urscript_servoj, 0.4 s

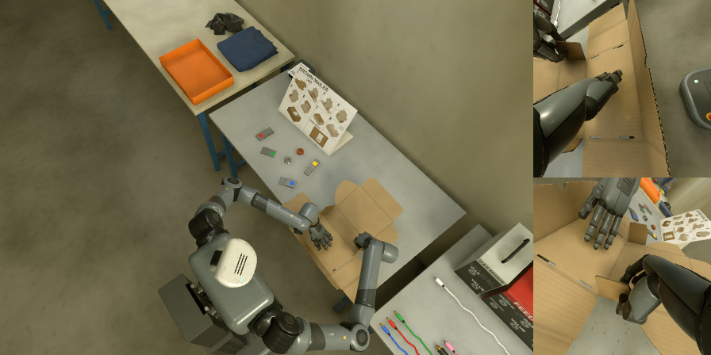R joints 42 41 -43 83 81 -66 -55, 612 -139 858, 8 -7 -99, 9 99 -6, 0, tips 16 35 108, 24 49 109, 6 45 63, -14 43 56. L joints 38 41 -61 109 51 -73 1, 469 55 831, -14 33 -94, -38 86 35, 28, tips 57 -103 74, 33 -142 96, 6 -152 102, -22 -144 97. Torso joints 698. Base. Camera 24 -288 2438, 26 39 -88, 80 -59 -3
servoj([0.7322, 0.7159, -0.7578, 1.4403, 1.4122, -1.1455, -0.9528]) # right
rq_move(255) # right
set_thumb([0.016, 0.035, 0.108]) # right
set_index([0.024, 0.049, 0.109]) # right
set_middle([0.006, 0.045, 0.063]) # right
set_ring([-0.014, 0.043, 0.056]) # right
servoj([0.6606, 0.7093, -1.0651, 1.9017, 0.8972, -1.2698, 0.0227]) # left
rq_move(181) # left
set_thumb([0.057, -0.103, 0.074]) # left
set_index([0.033, -0.142, 0.096]) # left
set_middle([0.006, -0.152, 0.102]) # left
set_ring([-0.022, -0.144, 0.097]) # left
set_torso([0.698])
set_base([0.000, 0.000, 0.0000])

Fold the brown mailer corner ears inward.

servoj([0.8774, 0.5969, -0.7730, 1.1664, 1.5165, -1.2826, -1.1003]) # right
rq_move(254) # right
set_thumb([0.020, 0.054, 0.097]) # right
set_index([0.023, 0.033, 0.095]) # right
set_middle([0.006, 0.045, 0.064]) # right
set_ring([-0.013, 0.043, 0.056]) # right
servoj([0.6868, 0.6802, -1.0849, 1.8504, 0.9131, -1.3080, 0.0226]) # left
rq_move(192) # left
set_thumb([0.058, -0.103, 0.074]) # left
set_index([0.034, -0.142, 0.096]) # left
set_middle([0.006, -0.145, 0.110]) # left
